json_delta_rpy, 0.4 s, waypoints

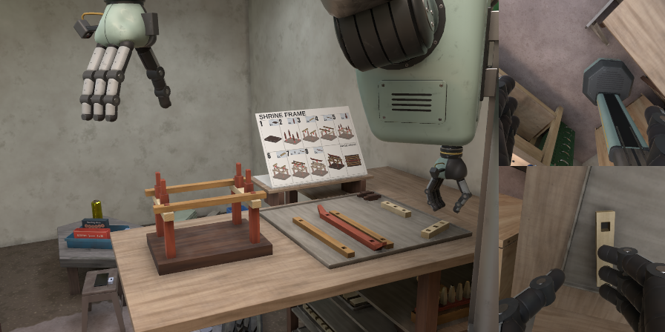R 29 -533 103, -1 1 -100, 94 -34 -1, 34, tips 0 -26 145, 23 25 147, 0 25 147, -23 25 147. L 429 314 486, 0 0 -100, 0 -100 0, 126, tips 0 76 145, 23 -74 147, 0 -74 147, -23 -74 147. Base. Camera -62 863 559, 46 -86 -24, -89 -46 -3

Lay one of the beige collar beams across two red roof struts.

{"right": {"position": {"x": -2.6, "y": 1.6, "z": 1.4}, "rotation": {"roll": -0.2, "pitch": -0.1, "yaw": 0.0}, "thumb": {"thumb_x": 0.0, "thumb_y": 0.1, "thumb_z": -0.1}, "index": {"index_x": 0.0, "index_y": -0.7, "index_z": -0.1}, "middle": {"middle_x": 0.0, "middle_y": -0.7, "middle_z": -0.1}, "ring": {"ring_x": 0.0, "ring_y": -0.7, "ring_z": -0.1}}, "left": {"position": {"x": -3.3, "y": 2.3, "z": 0.5}, "rotation": {"roll": -0.1, "pitch": -0.1, "yaw": 0.0}}, "base": {"forward": 10.4, "left": -4.6, "turn_left": -0.2}}
